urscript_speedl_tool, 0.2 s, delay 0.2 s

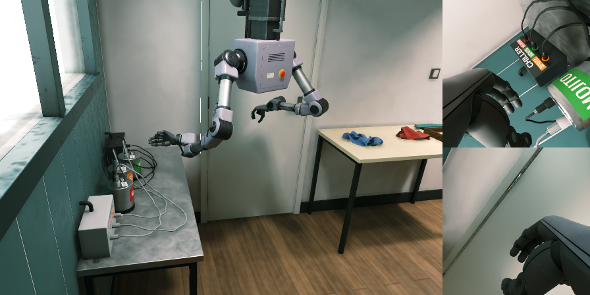R 264 677 2162, -21 95 24, -71 -32 63, 34, tips 15 22 124, 23 72 125, 5 71 125, -11 40 66, -27 37 60. L -366 676 1672, -89 5 -45, 45 -2 -89, 39, tips 15 -20 124, 23 -74 125, 5 -74 125, -11 -40 66, -27 -38 60. Base. Camera 878, 1 38 92, 100 -3 0

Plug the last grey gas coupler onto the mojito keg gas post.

speedl(in_tool([0.000, 0.000, 0.000, 0.00, 0.00, 0.00]), a=5) # right
rq_move(164) # right
set_thumb([0.000, 0.000, 0.000]) # right
set_index([0.000, 0.000, 0.000]) # right
set_middle([0.000, 0.000, 0.000]) # right
set_ring([0.000, 0.000, 0.000]) # right
set_little([0.000, 0.000, 0.000]) # right
speedl(in_tool([-0.118, 0.030, -0.133, 0.00, 0.00, 0.00]), a=5) # left
rq_move(150) # left
set_thumb([0.000, 0.000, 0.000]) # left
set_index([0.000, 0.000, 0.000]) # left
set_middle([0.000, 0.000, 0.000]) # left
set_ring([0.000, 0.000, 0.000]) # left
set_little([0.000, 0.000, 0.000]) # left
set_base([0.000, 0.000, 0.00])
